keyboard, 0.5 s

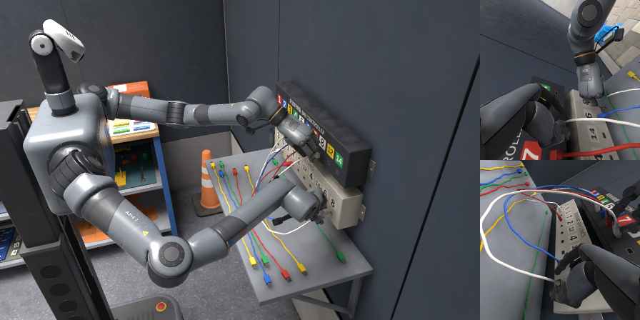R 217 751 819, 48 86 14, 6 -19 98, 13, tips 17 26 124, 25 66 124, 6 43 75, -13 40 66. L 188 591 914, 48 87 14, -57 19 80, 12, tips 17 -26 123, 25 -66 125, 6 -44 74, -13 -40 67. Base. Camera 870, -2 55 84, 100 4 0

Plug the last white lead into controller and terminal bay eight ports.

R> x8 thumb 0 7 0 index 0 -4 0 L> x7 thumb 0 -4 0 index -1 6 0
